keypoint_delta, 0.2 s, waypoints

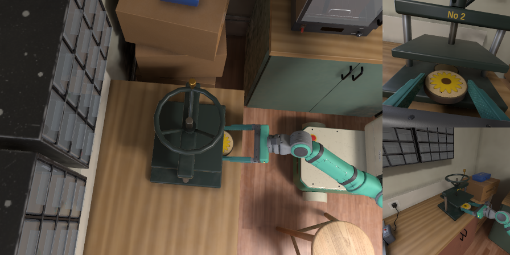R 124 1241 298, -96 28 8, 8 0 100, 102. Camera 2166, 1 96 28, 100 -1 0

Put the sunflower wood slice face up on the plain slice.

R460500501502500508498500488
